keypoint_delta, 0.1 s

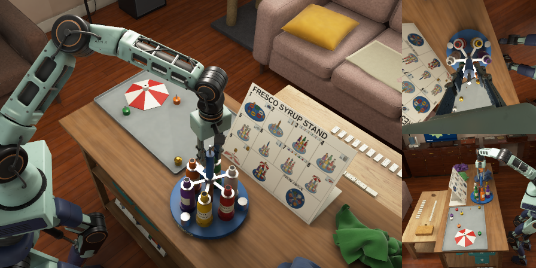R 20 915 697, 0 100 -1, -87 0 -50, 37. Base. Camera 1184, -1 76 65, 100 1 0

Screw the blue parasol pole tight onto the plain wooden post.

R500500500481500519519500481
